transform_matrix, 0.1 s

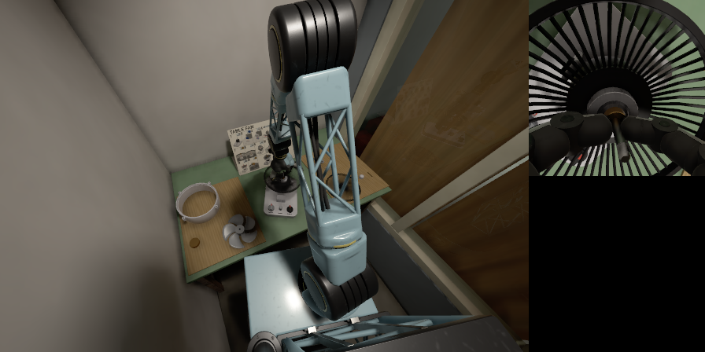R 596 -10 936, 5 -16 -99, 40 -90 17, 6, tips 0 -16 156, 30 105 171, 0 13 159, -30 105 170. Base. Camera 15 191 1700, 61 -10 -78, -16 -99 0
matrix: 0.917 0.396 0.054 0.596 0.400 -0.903 -0.160 -0.010 -0.015 0.168 -0.986 0.936; gripper: 0.006; thumb: 0.000 -0.016 0.156; index: 0.030 0.105 0.171; middle: 0.000 0.013 0.159; ring: -0.030 0.105 0.170
base: 0.000 0.000 0.000

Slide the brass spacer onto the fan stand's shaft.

matrix: 0.917 0.396 0.053 0.596 0.399 -0.903 -0.161 -0.009 -0.016 0.169 -0.985 0.933; thumb: 0.000 -0.019 0.157; index: 0.030 0.111 0.167; ring: -0.030 0.111 0.167
